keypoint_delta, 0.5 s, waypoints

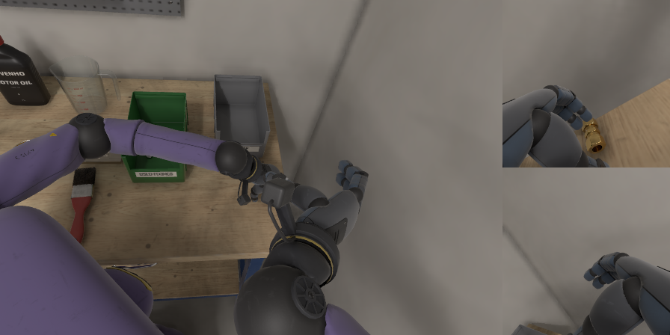R 113 332 226, -19 47 86, 98 5 19, 83, tips 17 -11 104, 26 92 107, 7 92 107. L 122 707 418, 5 100 1, -95 5 -32, 53, tips 17 -6 106, 26 -74 107, 7 -74 107. Camera 1669, 9 81 58, 99 -11 0

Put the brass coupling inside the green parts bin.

R500500500500499500500499500 L499500518557496452495497518t500500500i500501500m500500500
